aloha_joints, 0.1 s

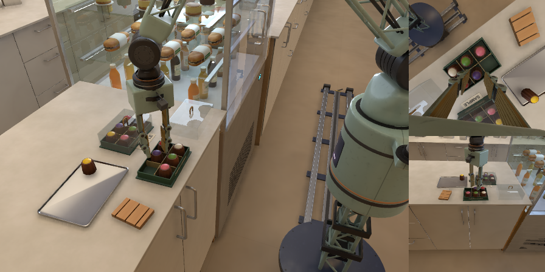R joints -24 44 108 0 28 66, 716 302 73, 1 0 -100, 68 73 1, 48. Torso joints 269. Base. Camera 282 1014 748, 27 -74 -61, -94 -35 1
[-0.415, 0.768, 1.877, 0.000, 0.491, 1.160, 0.27, 0.269, 0.000, 0.000, 0.000]

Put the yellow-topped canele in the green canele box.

[-0.419, 0.749, 1.827, 0.000, 0.562, 1.164, 0.31, 0.269, 0.000, 0.000, 0.000]
